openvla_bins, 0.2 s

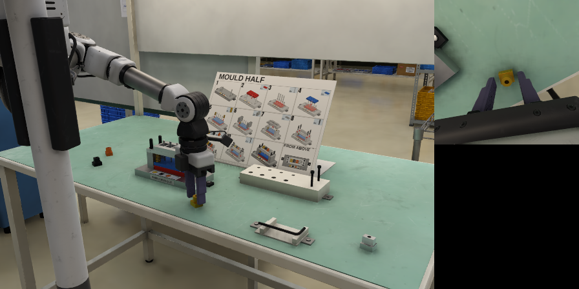R -52 127 1015, 3 95 30, 54 24 -81, 40. Base. Camera 452, -2 -95 -30

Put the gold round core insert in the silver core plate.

128 128 128 128 128 128 18 128 128 128
